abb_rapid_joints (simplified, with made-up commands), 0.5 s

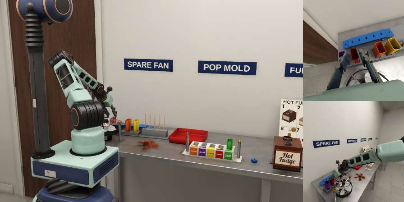R joints -58 55 -49 89 -113 -16 -26, 716 260 132, 69 4 -72, 6 -100 0, 42. Torso joints 336. Base. Camera -984 -654 615, 92 34 -20, 35 -94 0
MoveAbsJ [-58.3,54.9,-49.0,89.3,-112.5,-15.7,-25.5], v10, fine, tool0;
g_MoveTo 42.3;
Set_torso [336.3];
Set_base [0.0,0.0,0.0];

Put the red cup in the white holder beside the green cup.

MoveAbsJ [-54.9,57.9,-45.9,86.0,-110.7,-14.3,-27.1], v80, fine, tool0;
Set_base [0.2,0.1,0.0];
